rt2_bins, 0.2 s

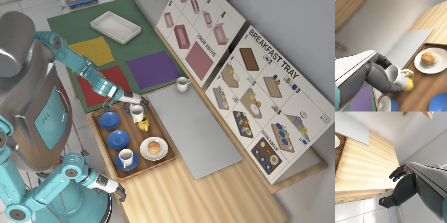R 415 -219 174, 0 0 -100, 100 -6 0, 66, tips 15 6 124, 22 87 126, 4 87 126. L 410 214 147, 13 4 -99, -93 -33 -14, 52, tips 15 -13 125, 21 -79 125, 4 -80 126. Base. Camera 746 -767 1392, -12 62 -77, 98 18 -1

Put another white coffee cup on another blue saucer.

0 128 128 128 128 128 128 79 128 128 128 128 128 128 128 128 128 112 112 125 128 127 131 157 128 128 128 128 128 128 128 128 128 128 128 128
